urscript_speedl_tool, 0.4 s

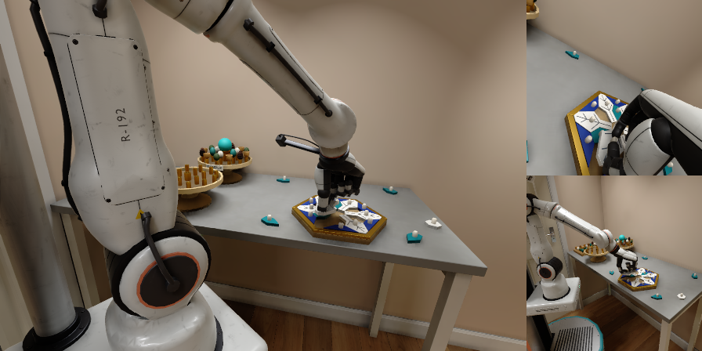R 187 298 625, 1 100 6, 52 -5 85, 0, tips 24 51 155, 26 82 157, 9 62 97, -14 58 86, -31 57 78. Base. Camera 361, 1 32 95, 100 -3 0

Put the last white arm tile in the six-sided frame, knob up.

speedl(in_tool([-0.013, -0.020, 0.045, -0.01, 0.00, 0.03]), a=5)
rq_move(254)
set_thumb([0.000, 0.000, 0.000])
set_index([0.000, 0.000, 0.000])
set_middle([0.000, 0.000, 0.000])
set_ring([0.000, 0.000, 0.000])
set_little([0.000, 0.000, 0.000])
set_base([0.000, 0.000, 0.000])
